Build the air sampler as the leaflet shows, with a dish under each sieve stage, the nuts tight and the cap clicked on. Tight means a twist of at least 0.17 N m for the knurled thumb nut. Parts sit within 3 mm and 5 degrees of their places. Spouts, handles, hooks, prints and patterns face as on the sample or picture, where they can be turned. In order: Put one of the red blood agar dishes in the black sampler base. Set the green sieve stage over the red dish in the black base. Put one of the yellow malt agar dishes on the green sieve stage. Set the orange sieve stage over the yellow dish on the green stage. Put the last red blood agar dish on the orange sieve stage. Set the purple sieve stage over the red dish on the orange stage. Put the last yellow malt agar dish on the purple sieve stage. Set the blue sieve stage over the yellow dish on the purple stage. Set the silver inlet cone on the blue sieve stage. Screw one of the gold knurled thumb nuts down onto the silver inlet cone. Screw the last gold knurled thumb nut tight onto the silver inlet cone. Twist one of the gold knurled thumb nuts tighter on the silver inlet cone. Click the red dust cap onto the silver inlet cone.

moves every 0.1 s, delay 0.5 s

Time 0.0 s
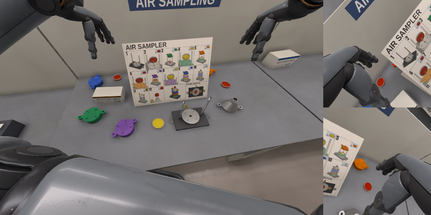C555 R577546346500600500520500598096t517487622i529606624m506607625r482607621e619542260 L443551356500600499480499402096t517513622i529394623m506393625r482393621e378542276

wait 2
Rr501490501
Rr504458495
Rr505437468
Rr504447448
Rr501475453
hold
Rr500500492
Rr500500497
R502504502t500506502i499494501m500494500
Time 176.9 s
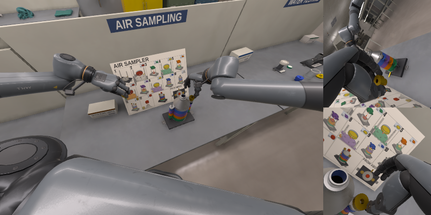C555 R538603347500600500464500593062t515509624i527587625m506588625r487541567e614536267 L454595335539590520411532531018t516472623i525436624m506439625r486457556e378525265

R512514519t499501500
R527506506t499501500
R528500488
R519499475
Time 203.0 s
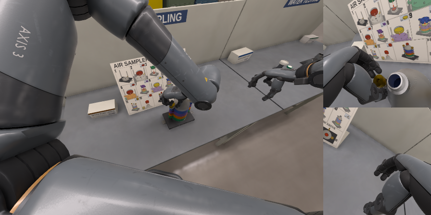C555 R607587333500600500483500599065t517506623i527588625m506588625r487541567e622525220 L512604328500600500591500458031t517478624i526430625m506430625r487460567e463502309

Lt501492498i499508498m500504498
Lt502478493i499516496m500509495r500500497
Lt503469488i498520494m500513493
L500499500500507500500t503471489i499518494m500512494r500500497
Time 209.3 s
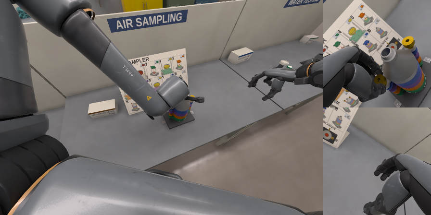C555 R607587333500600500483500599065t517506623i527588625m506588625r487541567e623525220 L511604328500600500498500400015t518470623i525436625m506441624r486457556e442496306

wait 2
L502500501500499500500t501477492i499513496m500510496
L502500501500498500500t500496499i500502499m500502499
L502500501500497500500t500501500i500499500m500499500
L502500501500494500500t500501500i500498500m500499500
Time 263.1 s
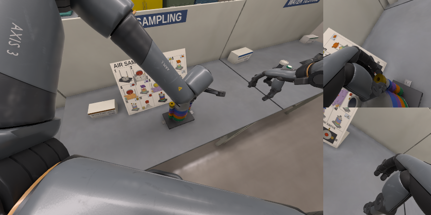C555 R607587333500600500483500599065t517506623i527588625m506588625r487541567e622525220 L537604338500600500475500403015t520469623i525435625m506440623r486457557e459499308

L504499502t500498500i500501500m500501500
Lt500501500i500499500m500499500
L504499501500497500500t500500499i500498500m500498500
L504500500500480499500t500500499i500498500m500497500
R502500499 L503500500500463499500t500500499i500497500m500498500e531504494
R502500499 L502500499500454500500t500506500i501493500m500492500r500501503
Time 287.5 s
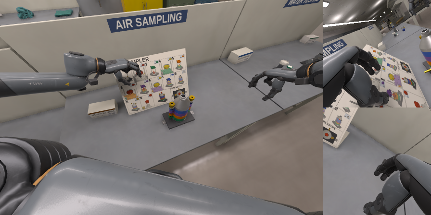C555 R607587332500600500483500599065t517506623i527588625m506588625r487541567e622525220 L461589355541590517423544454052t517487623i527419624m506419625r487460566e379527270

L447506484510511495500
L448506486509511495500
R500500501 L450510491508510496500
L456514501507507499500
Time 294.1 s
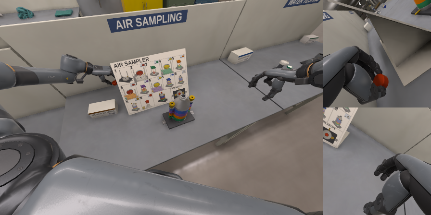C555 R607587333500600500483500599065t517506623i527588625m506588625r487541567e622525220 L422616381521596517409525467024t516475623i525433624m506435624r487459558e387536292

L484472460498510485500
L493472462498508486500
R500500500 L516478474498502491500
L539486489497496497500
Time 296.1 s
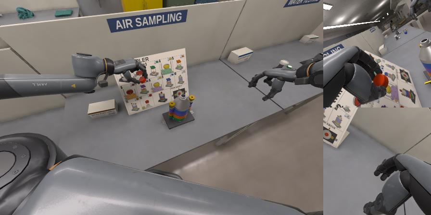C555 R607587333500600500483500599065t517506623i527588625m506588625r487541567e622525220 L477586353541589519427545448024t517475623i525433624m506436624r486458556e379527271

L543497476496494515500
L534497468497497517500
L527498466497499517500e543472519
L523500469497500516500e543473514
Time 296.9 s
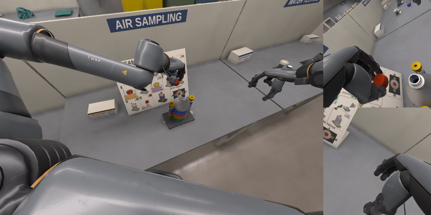C555 R607587332500600500483500599065t517506623i527588625m506588625r487541567e622525220 L517584344507599516431516429024t517475623i525433624m506436624r486458556e406519306

L501507498
L500502500499501500500
L500500500m500517493r500499500
L500500500500500500500
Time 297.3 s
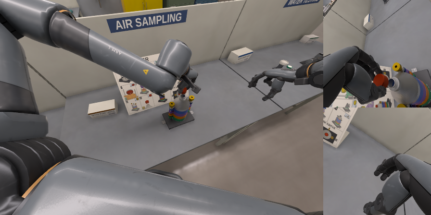C555 R607587333500600500483500599065t517506623i527588625m506588625r487541567e622525220 L524586334489599513430501429024t517475623i525433624m506436624r486458556e422510311

L501500500
hold
hold
L500502499
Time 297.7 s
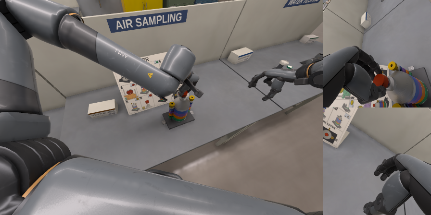C555 R607587332500600500483500599065t517506623i527588625m506588625r487541567e622525220 L524589333487598512429499429024t517475623i525433624m506436624r486458556e426511313

L500504499500500499500
L500505500
L500505500
L500505500
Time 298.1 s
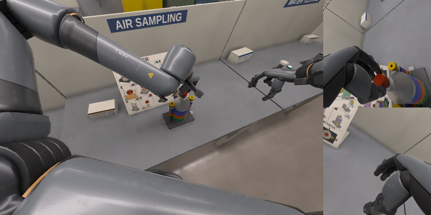C555 R607587332500600500483500599065t517506623i527588625m506588625r487541567e622525220 L525589333487598512429500429024t517475623i525433624m506435625r486457556e426511313

L500505500
L500505500
L500505500
hold
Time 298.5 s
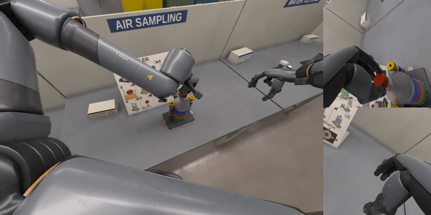C555 R607587332500600500483500599065t517506623i527588625m506588625r487541567e622525220 L525590333488599512429500429024t517475623i525433624m506435625r486457556e426512313

R501500500
hold
Lt506466486
hold
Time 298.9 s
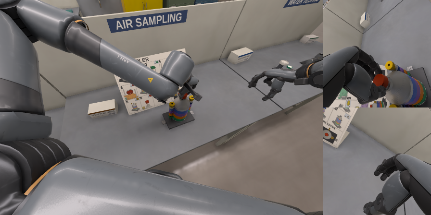C555 R607587333500600500483500599065t517506623i527588625m506588625r487541567e622525220 L525592333488599512429500429024t517475623i525433624m506436625r486457556e427513314

hold
L501502500t505464485i498519493
L501504500
L501506500
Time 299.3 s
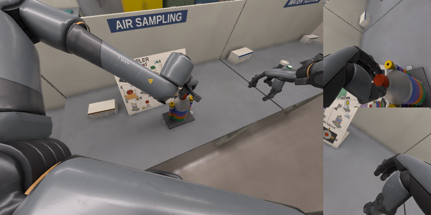C555 R607587332500600500483500599065t517506623i527588625m506588625r487541567e622525220 L525593333488599512429500429024t517475623i525433624m506436625r486457556e427513314

L501508500
L501511500
L500513500
L500514500
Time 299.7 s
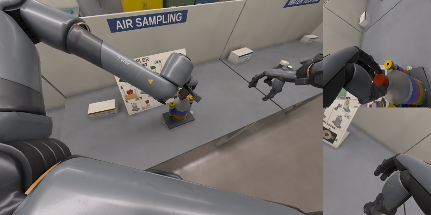C555 R607587332500600500483500599065t517506623i527588625m506588625r487541567e622525220 L525593333488599512429500429024t517475623i525433624m506436625r486457556e427514314

L501514500t505463485i499517495m500518492
L500514500
L500515500
L500515501
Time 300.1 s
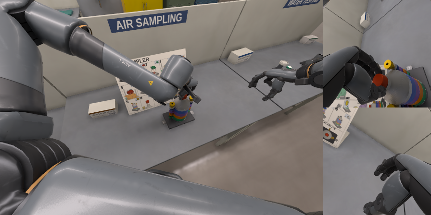C554 R607587333500600500483500599065t517506623i527588625m506588625r487541567e623525221 L525595334489599513429501429023t516475623i525434624m506436624r486457556e428515316

hold
hold
L501503502499500500500
L500507501498500501500
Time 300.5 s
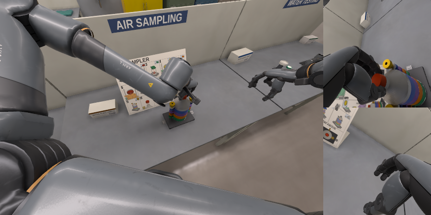C554 R607587333500600500483500599065t517506623i527588625m506588625r487541567e623525221 L525596334489598513429502429023t516475623i525435624m506436624r486457556e428516316

L500510501
R501501501 L500500501500500500500
L500500501499500500500
hold
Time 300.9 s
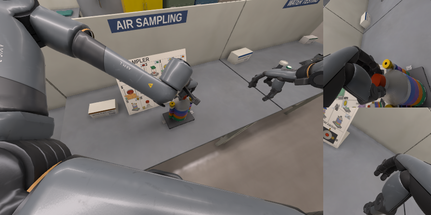C554 R607587333500600500483500599065t517506623i527588625m506588625r487541567e623525221 L525596334489599513429502429023t516475623i525435624m506436624r486457556e428516317

hold
hold
hold
L500500500500500501500
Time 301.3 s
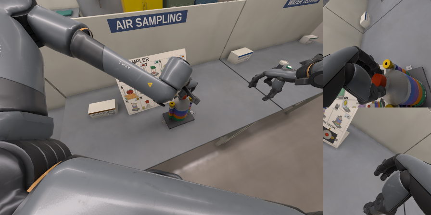C555 R607587332500600500483500599065t517506623i527588625m506588625r487541567e622525221 L525595333489599513430502429023t516475623i525435624m506436624r486457556e427516316

L500499500
L500498500
hold
L500498500
hold
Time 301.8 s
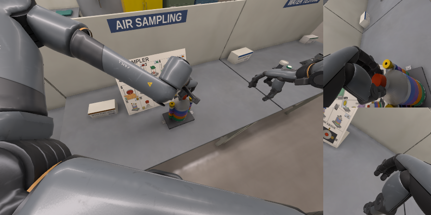C555 R607587332500600500483500599065t517506623i527588625m506588625r487541567e622525220 L525595333489599512429501429023t516475623i525435624m506436624r486457556e427516316

hold
L500497500t502480494i499509497m500510496
Lt500499500i500501500m500501500
Lt500501500i500499500m500499500
Lt500501500i500498500m500498500
Lt500501500i500498500
L500498499t500501500i500498500m500498500
L500494500t500506499i501492500m500490499r500502504
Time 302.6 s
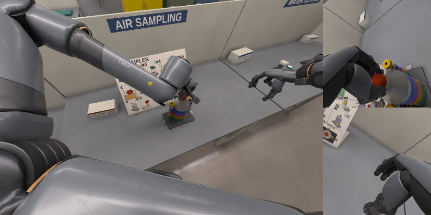C555 R607587332500600500483500599065t517506623i527588625m506588625r487541567e622525220 L525595333489599512429500429024t516475623i525434624m506436625r486457556e426516315

L499487499t501511500i501486500m500483499r500503506
L497477497t501514500i502482500m500482499r500502507
L494469494t501516500i502482500m500483500r500501506
L489466491t500517500i501484500m500484500r500500504e485481483
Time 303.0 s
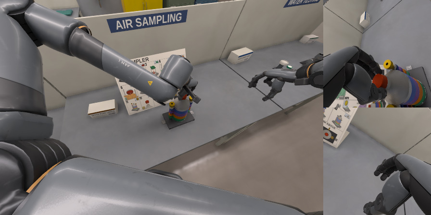C555 R607587332500600500483500599065t517506623i527588625m506588625r487541567e622525220 L525594333489599512429501429029t516478624i525432624m506433625r486457556e427515315

L485466488t500512500r500500503e481481480
L484471487
L486479488499501501500e483496487
L492487489e486522505
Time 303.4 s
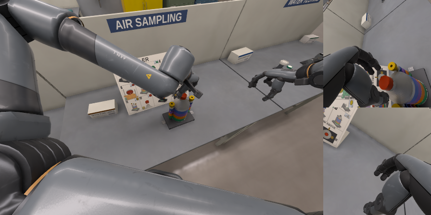C555 R607587332500600500483500599065t517506623i527588625m506588625r487541567e622525220 L524587332489599512429501429058t517490623i527416625m506416624r487460563e425512313

L493491494e487548520
L493495500e490542516
Le496518506
hold
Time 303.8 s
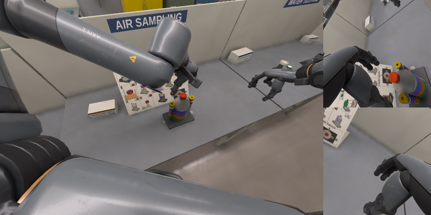C555 R607587332500600500483500599065t517506623i527588625m506588625r487541567e622525220 L518573328489599512429501429085t517504623i528403625m506403624r487460566e417506306

hold
hold
hold
L499500501
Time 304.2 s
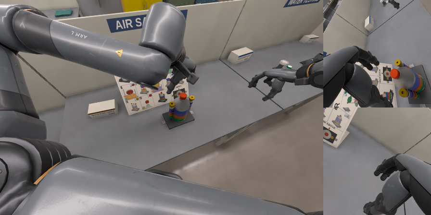C555 R607587332500600500483500599065t517506623i527588625m506588625r487541567e622524220 L515569325488599512429500430085t517504623i528403625m506403624r487460566e411519309

hold
hold
hold
hold
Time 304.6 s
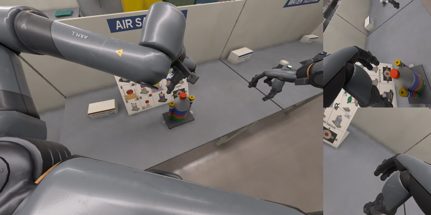C555 R607587332500600500483500599065t517506623i527588625m506588625r487541567e622525220 L515569326488599512429500430085t517504623i528403625m506403624r487460566e411520310

hold
hold
hold
hold
